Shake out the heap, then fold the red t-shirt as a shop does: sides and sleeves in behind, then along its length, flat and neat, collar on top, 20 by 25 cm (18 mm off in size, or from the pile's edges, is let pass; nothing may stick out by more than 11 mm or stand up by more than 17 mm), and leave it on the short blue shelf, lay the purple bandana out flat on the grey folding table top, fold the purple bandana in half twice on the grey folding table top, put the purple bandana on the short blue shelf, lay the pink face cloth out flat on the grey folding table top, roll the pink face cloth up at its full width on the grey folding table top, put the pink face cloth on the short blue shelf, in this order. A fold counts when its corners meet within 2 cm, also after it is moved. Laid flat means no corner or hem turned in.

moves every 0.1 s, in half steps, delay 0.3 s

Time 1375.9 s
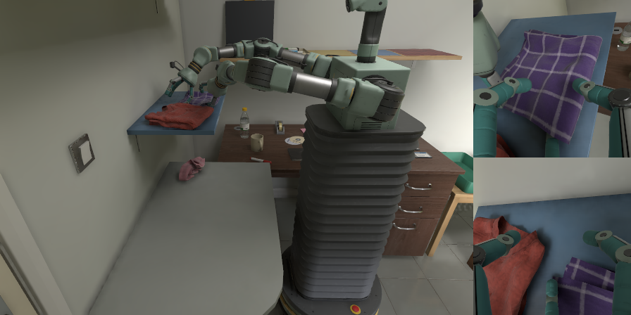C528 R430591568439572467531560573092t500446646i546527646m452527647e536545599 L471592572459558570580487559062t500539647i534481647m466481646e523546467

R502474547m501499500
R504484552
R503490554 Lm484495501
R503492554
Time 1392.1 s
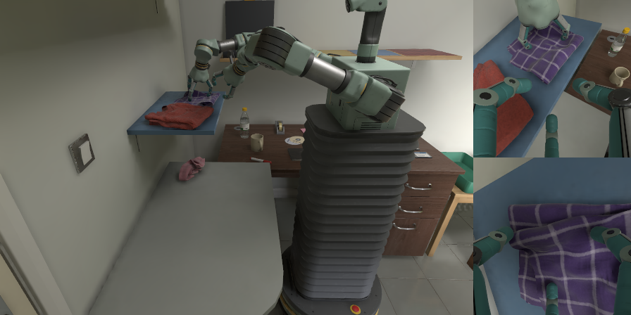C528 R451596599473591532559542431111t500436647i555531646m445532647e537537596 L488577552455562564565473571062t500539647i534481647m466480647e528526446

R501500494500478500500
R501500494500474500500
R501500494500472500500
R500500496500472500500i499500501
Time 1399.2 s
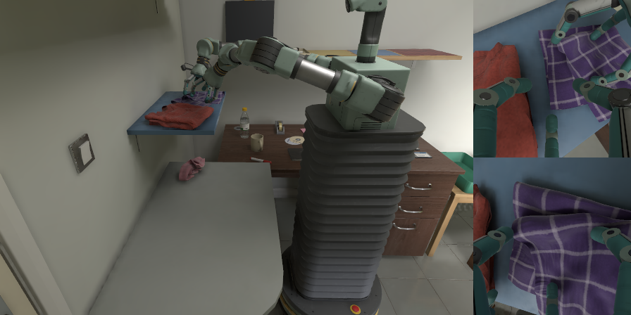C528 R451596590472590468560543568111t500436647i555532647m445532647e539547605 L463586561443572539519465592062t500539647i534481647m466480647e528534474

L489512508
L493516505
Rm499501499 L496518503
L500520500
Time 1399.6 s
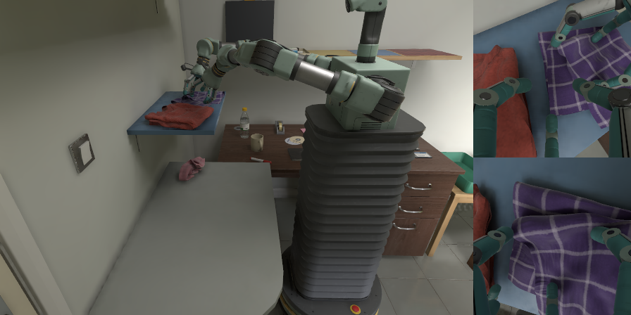C528 R451596590472590468560543568111t500436647i555532647m445532647e539547605 L461587563443572539520465592062t500539647i534481647m466480647e528536477

L501520498
L504518497
L504514497
L504508497
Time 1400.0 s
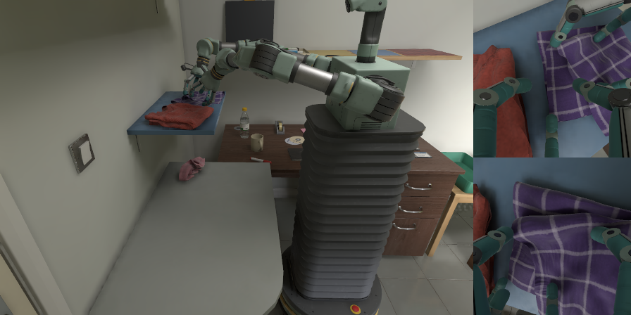C528 R451596590472590468560543568111t500436647i555532647m445532647e539547605 L460590564443572539520465592062t500539647i534481647m466480647e527539478

Lm500501500
Lm499500500
Lm498500500
Rm500500501 Lm497499500
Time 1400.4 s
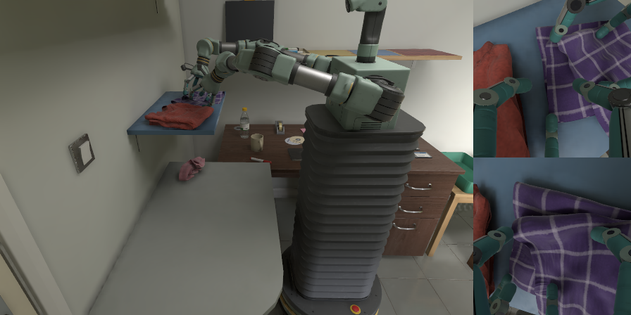C528 R451596589472590468560543568111t500436647i555532647m445532646e539547606 L460593564442572539520465592061t500539647i534481647m467480647e527541478

hold
Lm496499500
Lm496498501
hold
R505498496 Lm495498501
Rm499501500
hold
Lm494498501
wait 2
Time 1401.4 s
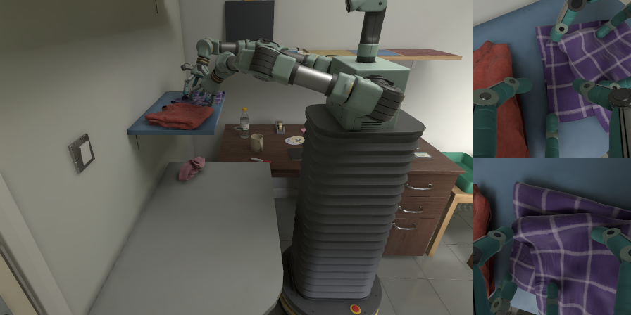C528 R451596589472591468560542568111t500436647i555532646m445532647e539547605 L459594564442572539520465592061t500539647i534481647m468481646e527541479

R506498497 Lm494497501
Rm500501499 Lm493497501
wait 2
Ri500501501m499501500
hold
R505498496 Lm493497502
R502498496500504500500i500501500m500499500
R500498496 Lm493497502
R498498495500506500500 Lm492497501
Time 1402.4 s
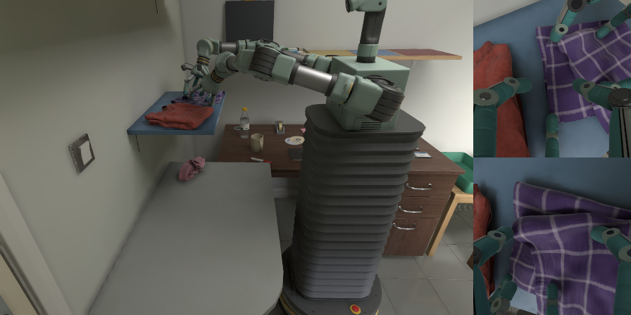C528 R451596589472590468560543568112t500436647i555532647m444532646e539547606 L459593564442572539520465592061t500539647i534481647m467481646e527541479

R498498495500506500500
R498498495500506500500
R498498495500506500500i500500499 Lm492496501
R498498495500506500500
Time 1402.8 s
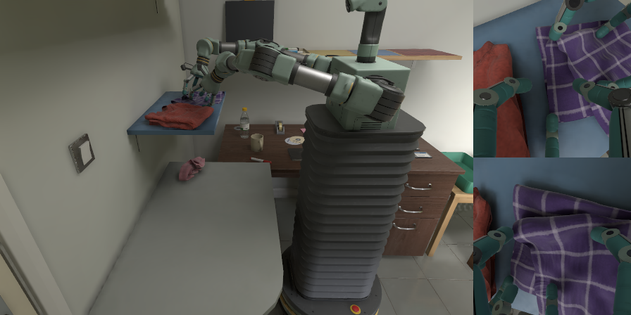C528 R450596589471591469562543566111t500436647i555532647m444532646e539547605 L459593564442572539520465592061t500539647i534481647m467481647e527541479

R500498496500506500500i501500499
R500498496500506500500
R500498496500506500500i501499500
R498498495500506500500
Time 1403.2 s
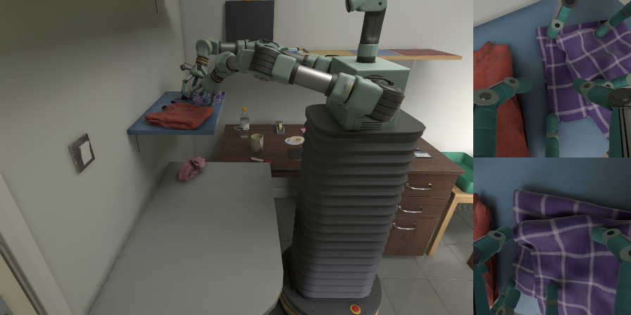C528 R449596589470591470564542564111t500436647i554532646m444532646e538547604 L459593564442572539520465592061t500539647i534481647m467481647e527541479

hold
Lm492496500
hold
hold
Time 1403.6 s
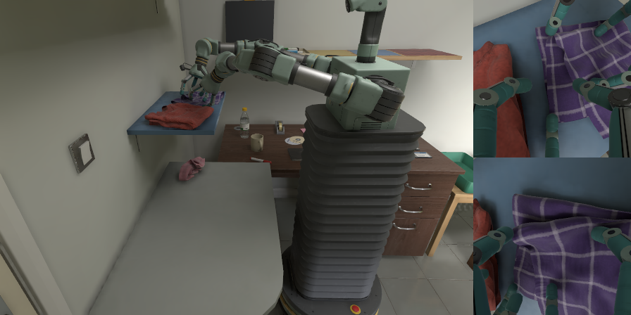C528 R448596589469591471566542562112t500436647i555532646m444532646e537547603 L459593564442572539520465592061t500539647i534481647m467481647e527541479

hold
Lm492496501
Ri500500501
hold
R507498495
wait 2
Ri499500500
Lm492496502
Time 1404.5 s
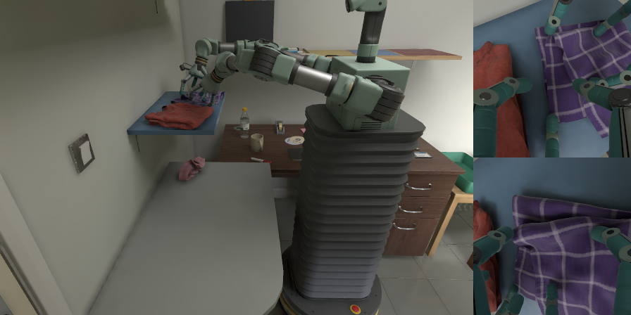C528 R448596589469591471567542561112t500436647i556532647m444532646e537547603 L459593564442572539520465592062t500539647i534481647m466481646e527541479

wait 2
R505498496499502502500
R502498496499504502500 Lm493496501
R500498496500506500500i499500499
R497498496500506500500
R498498495500506500500
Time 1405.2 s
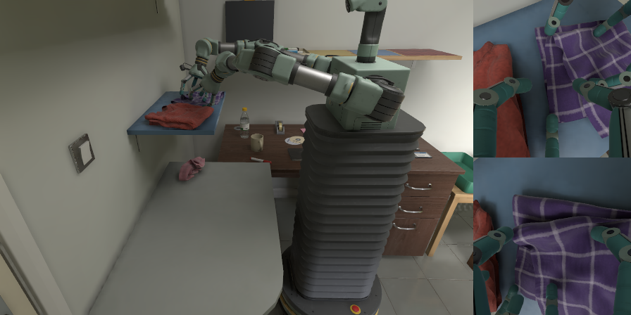C528 R448596589469590471567543561112t500436647i556532647m444532646e538547603 L459593564442572539520465592062t500539647i534481647m466481647e527541479

R498498495500506500500i499501500
R500498496500506500500
R500498496500506500500
R499498497500506500500
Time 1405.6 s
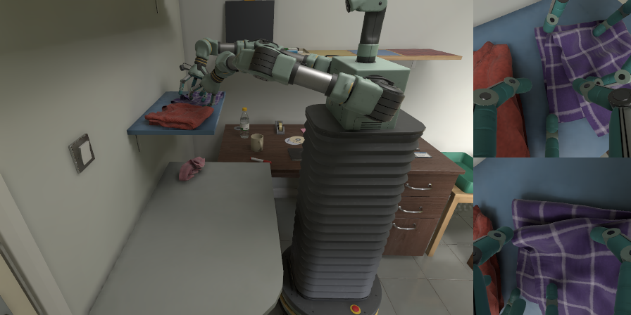C528 R447596589468590472569543559111t500436647i554531646m444532646e537547603 L459593564442572539520465592062t500539647i534481647m466480647e527541479

R497498496500506500500i501500501
R497498496500506500500
R500498496500506500500
R500498496500506500500i501499500
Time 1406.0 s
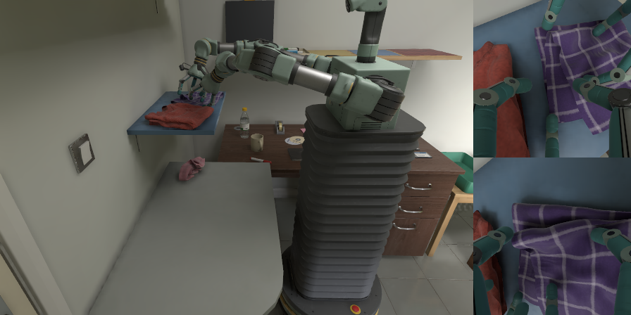C528 R446596588467590473571543556111t500436647i554532646m444532646e537547602 L459593564442572539520465592062t500539647i534481647m466480647e527541479

R500498496500506500500
R497498496500506500500
R500498496500506500500i501500500
R502498496
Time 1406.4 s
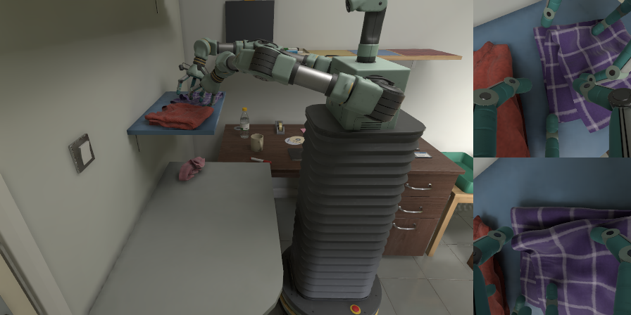C528 R445596588466591474573542554111t500436647i554532647m444532646e536547600 L459593564442572539520465592062t500539647i534481647m466481647e527541479

hold
hold
hold
hold
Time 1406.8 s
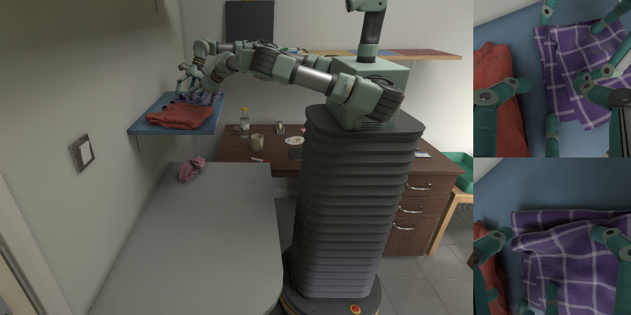C528 R444596588466591476575542551111t500436647i555531647m444532646e535548599 L459593564442572539520465592062t500539647i534481647m466481647e527541479

R505498496499502502500i501501500
R501498494
R501498494500504500500
R499498493500504500500
R499498493500506500500
R499500493500506500500
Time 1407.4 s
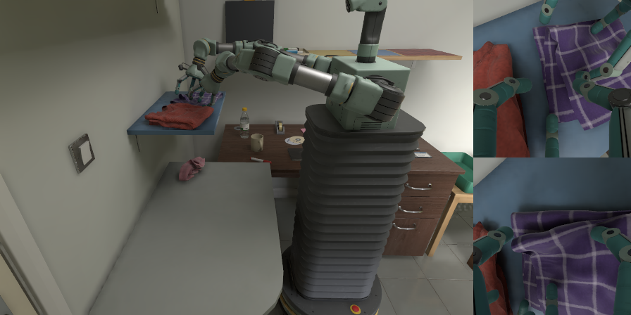C528 R443596588465590476575543550112t500436647i555532647m444532646e535548599 L459593564442572539520465592062t500539647i534481647m466480647e527541479

R501500494500506500500i500500499 Lm493496500
R501500494
R501498494500504500500
R501498494500506500500
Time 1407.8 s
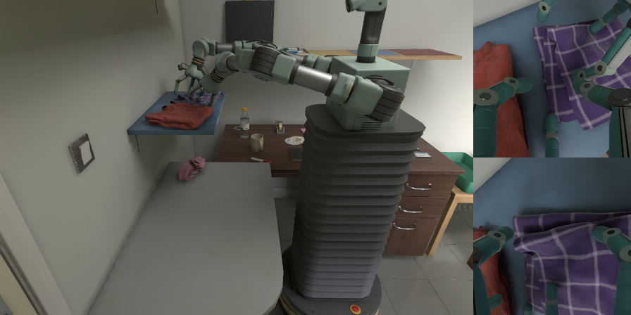C528 R442596588464590477576543548112t500436647i556532647m444532646e534548598 L459593564442572539520465592062t500539647i534481647m466480647e527541479

R501498494 Lm493496501
R500498496500506500500i499500501
R501498494
R501498494500504500500 Lm493496502
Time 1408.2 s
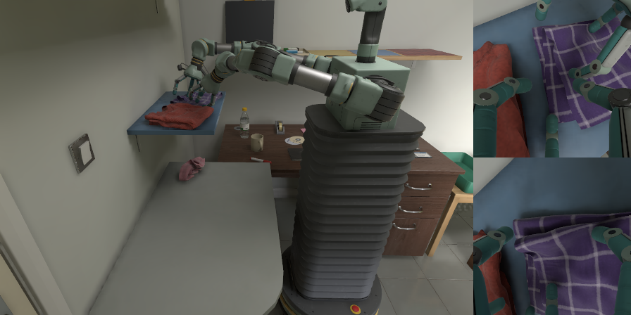C528 R441596587464591478578542546112t500436647i556532646m444532646e534548596 L459593564442572539520465592062t500539647i534481647m466480646e527541479

hold
Ri499499500
R507498495499502502500
hold
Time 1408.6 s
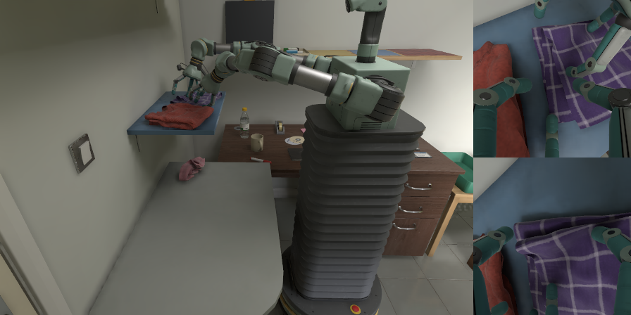C528 R440596587463591479579542544112t500436647i555532647m444532646e533548594 L459593564442572539520465592062t500539647i534481647m466480646e527541479

hold
R508498498500500500500
hold
hold
